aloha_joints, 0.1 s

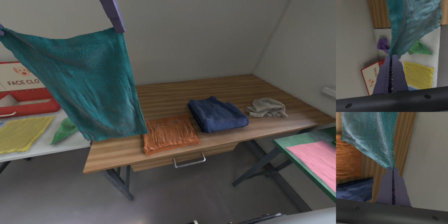R joints 136 -2 -91 62 95 -97 -26, 529 30 1264, 62 -9 -78, 78 1 62, 2. L joints 134 48 -87 90 90 -101 -48, 528 295 1265, 61 9 -78, -79 -1 -62, 3. Torso joints 313. Base. Head -12 42. Camera 152 -17 1289, 73 -15 -67, -21 -98 0
[2.336, 0.831, -1.518, 1.564, 1.570, -1.760, -0.836, 0.02, 2.380, -0.040, -1.586, 1.079, 1.665, -1.696, -0.458, 0.02, 0.313, 0.000, 0.000, 0.000, -0.208, 0.732]

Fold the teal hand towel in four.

[2.336, 0.831, -1.518, 1.564, 1.570, -1.760, -0.835, 0.04, 2.380, -0.040, -1.585, 1.079, 1.665, -1.696, -0.460, 0.00, 0.313, 0.000, 0.000, 0.000, -0.206, 0.731]
